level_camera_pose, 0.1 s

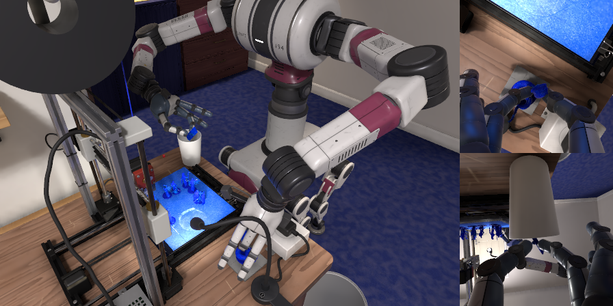R -128 518 806, 68 41 -61, 67 -1 74, 7, tips 0 -15 144, 23 78 145, 0 10 146, -23 86 142. L 39 581 451, -28 95 13, 38 -1 92, 8, tips 0 14 144, 23 -86 142, 0 -12 146, -23 -86 142. Camera 1395, 0 60 80, 100 0 0
R468629452568541439567499574007t500500500i500500500m500500500r500500500 L510645363472595513538499592008t500500500i500500500m500500500r500500500

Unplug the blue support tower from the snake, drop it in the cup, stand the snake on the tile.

R468627452568541439567499574026t500492500i500517491m500511500r500508494 L509647363472595512538499592000t500486494m500525487
